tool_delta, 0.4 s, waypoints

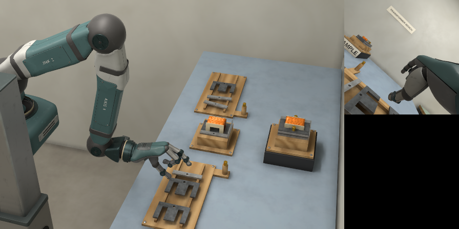R 12 961 1107, 68 71 -15, 70 -70 -13, 44, tips 15 6 125, 15 87 125, 6 43 74. Base. Camera 1082, 0 57 82, 100 0 0

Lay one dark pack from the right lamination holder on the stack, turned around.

R506502505533481454501i500500500m500500500 B500500500
